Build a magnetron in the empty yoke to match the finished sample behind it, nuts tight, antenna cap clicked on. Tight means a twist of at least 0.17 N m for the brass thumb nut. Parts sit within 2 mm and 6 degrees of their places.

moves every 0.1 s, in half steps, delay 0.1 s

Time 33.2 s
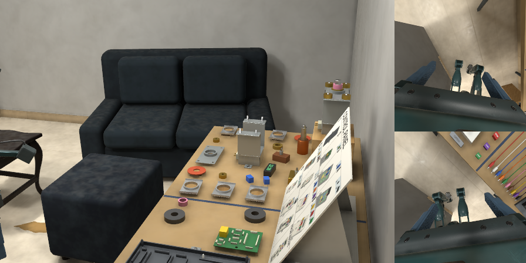C521 R411607412500600499564500423110e419564339 L366592497501600500564499423110e292552497

hold
R500496500 L500496500
R500486500e500486500 L500486500e500486500
R500470500e500470500 L500470500e500470500
R500458500e500458500 L500458500e500458500
R500450500e499454502 L500450500e501456498
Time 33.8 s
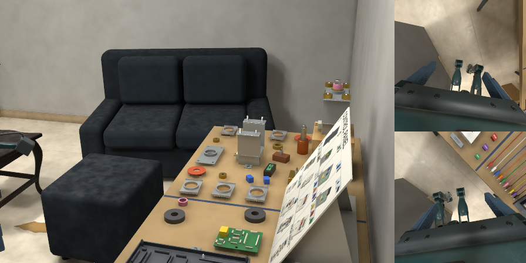C521 R411601412500600499564500423110e418559339 L366586497501600500564499423110e292547497

R500450500e499454502 L500450500e501456498
R500452500e499456502 L500452500e501456498
R500456500e500458500 L500456500e500458500
R500460500e500458500 L500460500e500458500
R500460500e500458500 L500460500e500458500
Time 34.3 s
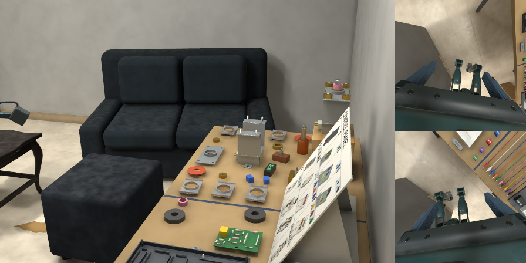C521 R411588412500600499564500423110e418547339 L366573497501600500564499423110e292535497

R500458500e500458500 L500458500e500458500
R500458500e500458500 L500458500e500458500
R500460500e500458500 L500458500e500458500
R500460500e500460500 L500460500e500458500
R500464500e503460499 L500466500e499460502
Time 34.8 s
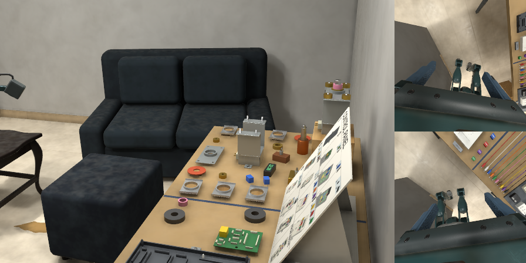C521 R411578412500600499564500423110e418538339 L366563497501600500564499423110e292526497

R500476500e503466499 L500476500e499466504
hold
R500498500
hold
hold
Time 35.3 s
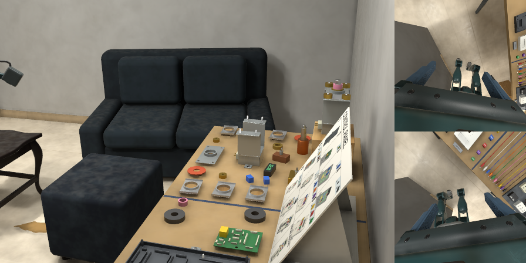C521 R411574412500600499564499423110e419531339 L366559497501600500564500423110e292520497

hold
hold
B501501499
B502502499
B503504498
B504506497
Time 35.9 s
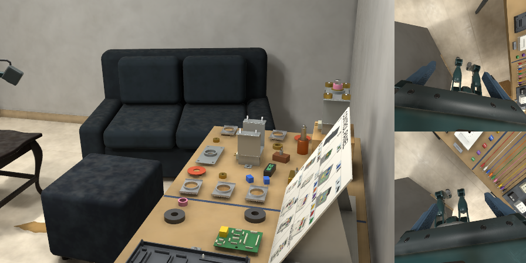C521 R411574413500600499563500423110e418531339 L366559498501600500564499423110e292520498

B506508495
B508509494
B509511493
B510512492
B511514491
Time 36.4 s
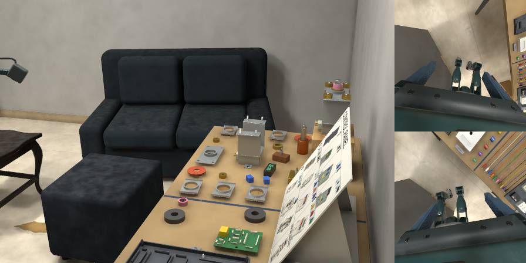C521 R411574417500600499562500421110e417531343 L368559503501600500562500422110e294520503

B512515490
B514517489
B515519489
B516521488
B517522487
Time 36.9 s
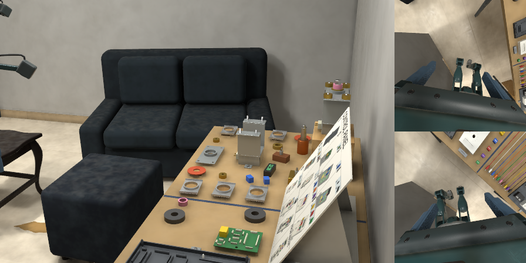C521 R412574425500600499558500419110e415531352 L373559513501600500559500419110e299520518

B519523485
B520524484
B521525484
B522527483
B523528483
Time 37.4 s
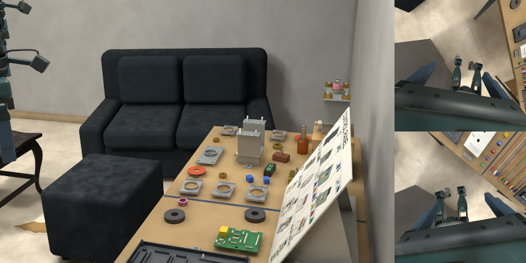C521 R414574436500600499553500415110e413531363 L380559526501600500554500416110e307520535

B524529482
B525530481
B526532480
B527533479
B528534478
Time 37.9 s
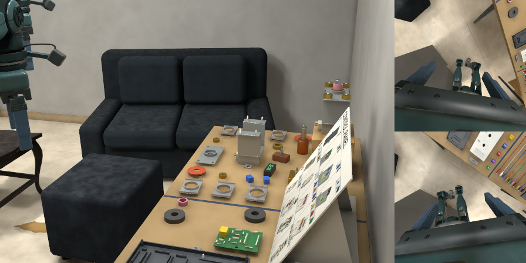C521 R418574448500600499548500412110e411531374 L389559540501600500548500412110e315520552

B529534478
B529535478
B530536477
B531537477
B531538476
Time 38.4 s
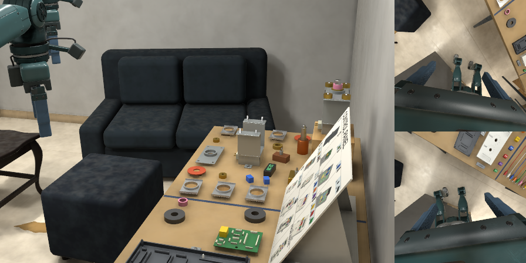C521 R423574465500600499540500408110e410531393 L403559559501600500540500408110e333520580

B532539476
B532539475
B533539475
B533539475
B533540475
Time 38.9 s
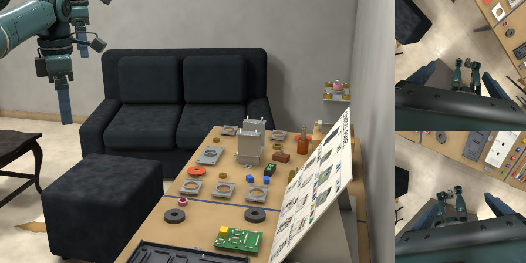C521 R431574481499600499531500405110e411531411 L420559577501600500531500405110e351520604

B533541474
B534541474
B534541474
B534541474
B534541474
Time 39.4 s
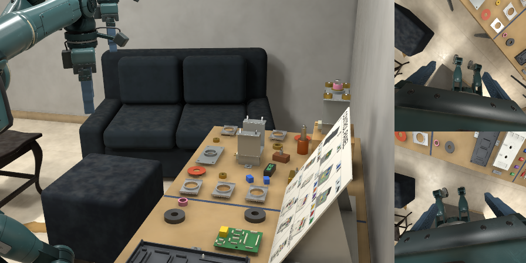C521 R440574498499600499522500402110e413531429 L438559594500600500522500402110e372520628

B534541474
B534541474
B534541474
B534540475
B534540475
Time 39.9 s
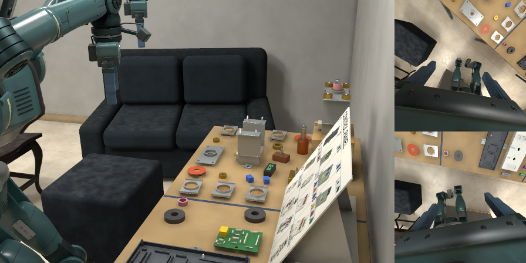C521 R449574512499600499513500401110e417531444 L456559608500600500513499401110e391520645

B533540475
B532540475
B532539475
B532538475
B532538476
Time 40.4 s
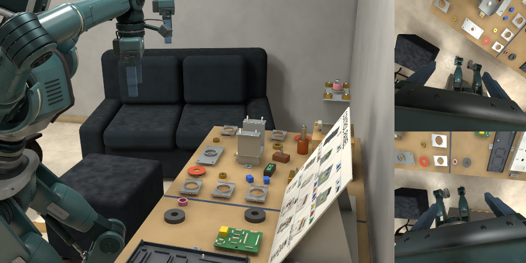C521 R462574527499600500503500400110e423531464 L478559622500600499503499400110e420520667

B531537477
B530536477
B529536477
B528535478
B528534479
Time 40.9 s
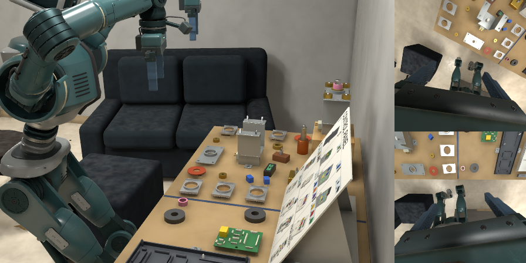C521 R474574538499600500494500400110e430531480 L498559632500600499495499400110e444520682

B527533480
B526532480
B525531480
B525529481
B524528482
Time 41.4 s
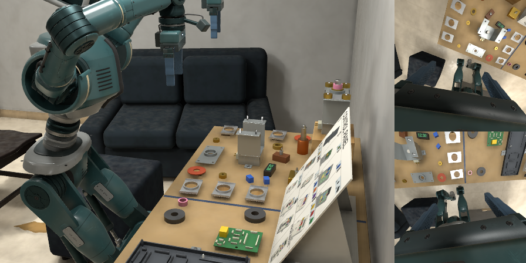C521 R485574548499600500487500401110e437531492 L516559639500600499487499401110e466520693

B522527483
B521526484
B520525485
B519523485
B517522486
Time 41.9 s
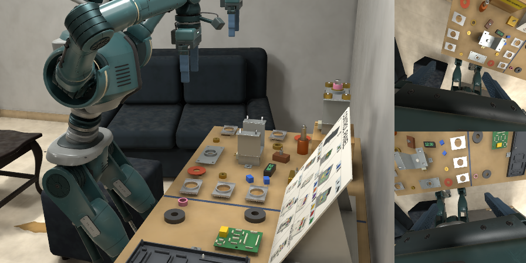C521 R494574555499600500481499402110e443531502 L531559644500600499481499402110e484520700

B516520487
B515519488
B514517490
B513516491
B512514491
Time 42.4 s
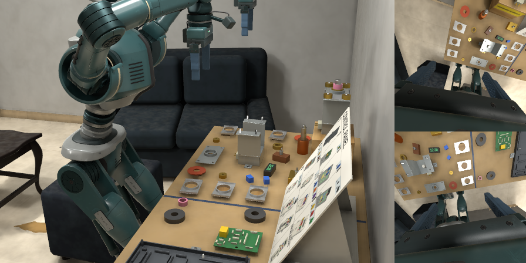C521 R501574559499600500477500403110e447531508 L541559646500600499478499403110e495520704

B510513492
B509511493
B507509494
B506507495
B505506496
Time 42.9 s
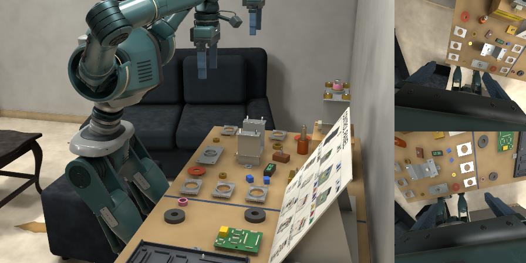C521 R505574561499600500474500403110e450531513 L548559648500600499475499403110e505520708

B504505497
hold
hold
hold
hold
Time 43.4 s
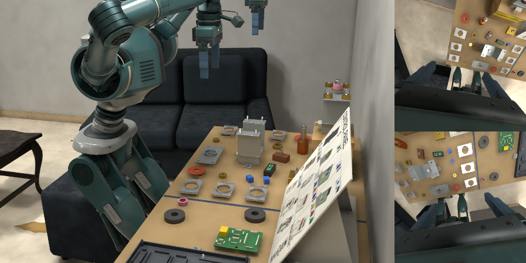C521 R506574562499600500474500403110e451531513 L549559648500600499474499403110e506520708

hold
hold
hold
R505510491500512500500 L506508495500514500500
R510524480500526500495 L512518489500530500492
R520542464500544500500 L521532479500550500500
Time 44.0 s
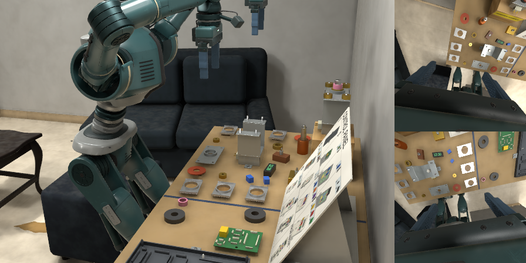C521 R507575561499600500468499405110e451532513 L550560647500600499468499405110e508521708

R526556451500560500492 L528540471500568500486e532524479
R531570441500576500500 L532550466500582500500e536528473
R536580432501588498495 L532552464500590500493e538532472
R537582430501590498500 L534554465500590500500e536536472
R537584430500590500496 L535554463500592500494e535538469
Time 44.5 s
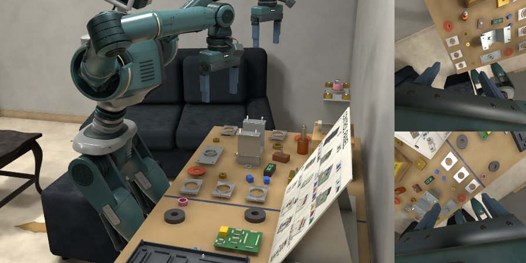C521 R513591548499600500422499437097e450538509 L557570640500600500419500441088e516527702

R539584430500592500500e513540485 L536554465498592499500e534540467
R539582430499592497496e515546486 L536552465498590499493e531538468
R537584430499590497500e517552486 L534552465501590498500e528540465
R537584430501590498496 L534554465501592498494e527540460
R536584434501586498500 L534554465500592500500e523540459
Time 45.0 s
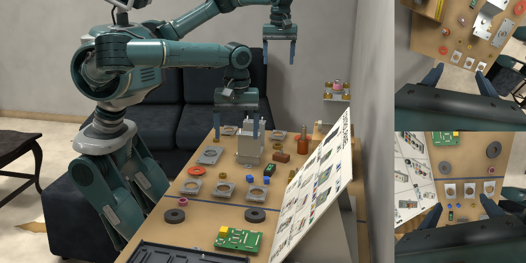C521 R524616528499600500403499525085e454551505 L567586630500600500404500529071e526540691

R534582439501580498497e526546498 L534554465500592500493e521540459
R529584446500572500500e526552498 L534556465500592500500e518544455
R525582453500562500500 L534556465498590499494e516544455
R522578463499548497500 L535560463498592499500e514546450
R517572474499534497500 L536564465501590498494e509548446
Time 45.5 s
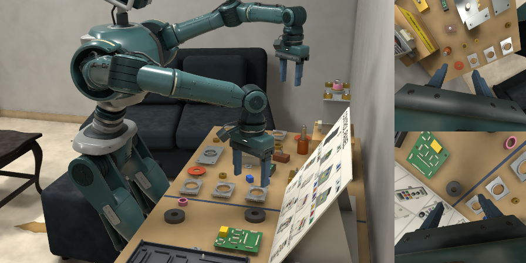C521 R532638513499600500440499580082e462562505 L576601620499600500458500591056e531552678

R509560484501520498500 L534570467501588498500e508550442
R504546493500510500500 L531574468500584500496e501552444
R503524499 L527574473498572499500
L521572479498554499500
L512560487501532498500
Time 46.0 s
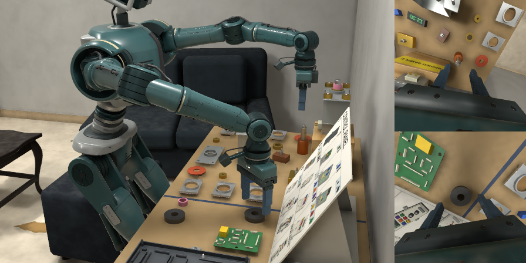C521 R534650510500600500451500587082e465566506 L585620612499600500529500596046e531566664

L504544493501514498500
L503524499
L502508501500502500500
hold
hold
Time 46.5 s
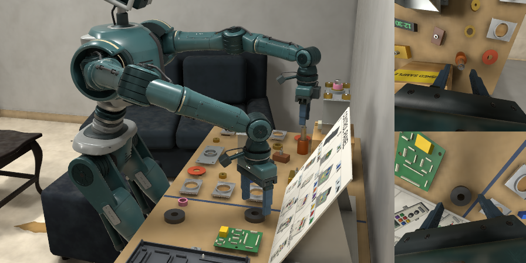C521 R534650510500600500451500587082e465566506 L586628611500600500540500592046e531569662

hold
hold
R499518502500500500497 L501514503
R497536503500500500488 L501528504500500500494
R497542503 L501536504
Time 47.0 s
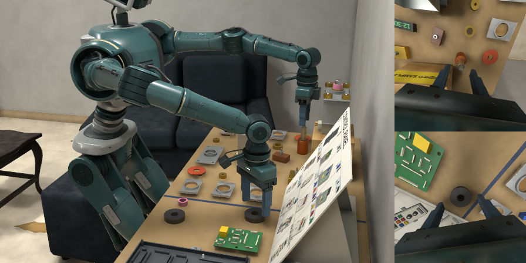C521 R533654510500600500451500587070e465568507 L586631611500600500540500592045e531571662

R499536502501500498460 L499536502498500499490
R499522502501500498460 L500536500
R500506500500500500460 L500536500500500500497
R500500500500500500490 L500534500
R500500500500500500490 L500530500
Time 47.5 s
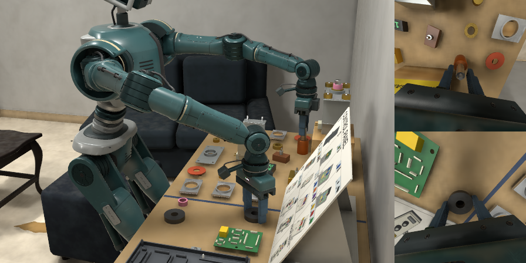C521 R533658510500600500451500587054e466570507 L586641612500600500540500592032e531576662

R500500500500500500490 L500516500
hold
L500500500
L500500500500500500468
hold
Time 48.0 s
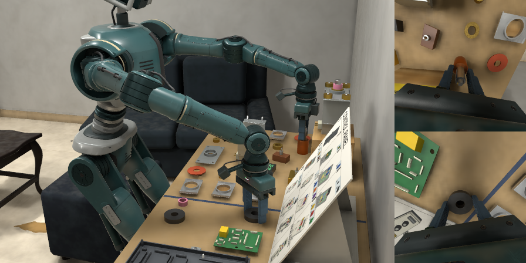C521 R533658510500600500451500587054e466570507 L586643612500600500540500592030e531577662

hold
hold
hold
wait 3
R499484502 L500484500500498500500
R501466504 L499466502500490500500e503472509
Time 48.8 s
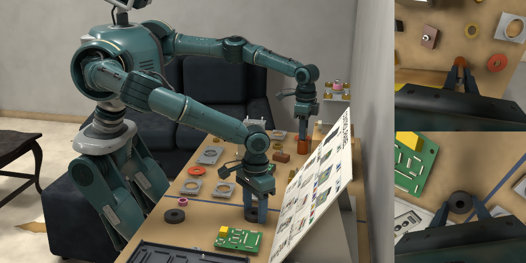C521 R533658510500600500451500587054e466569507 L586643612500600500540500592018e531577662

R501448517500496500500 L493454510500470500500
R502438532500492500500 L486454519500446500500
R503434549500486500500 L480458523500426500500
R505434564500484500500 L478460529500414500500e506458554
R505440577500480500500 L476466530500408500500
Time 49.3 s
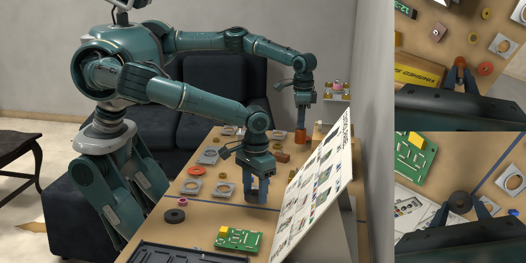C521 R534644518501600500445500583054e464562507 L583632615500600500497500600018e533567673

R505446585499478502500e517466518 L475468532500406500500
R505454590499476502500e524470522 L476472530500406500500
R506458594500476500500e528472525 L476472530500406500500
R506462596502476501500e529476528 L476474530500406500500
R506462594502476501500e532478531 L476474530500406500500
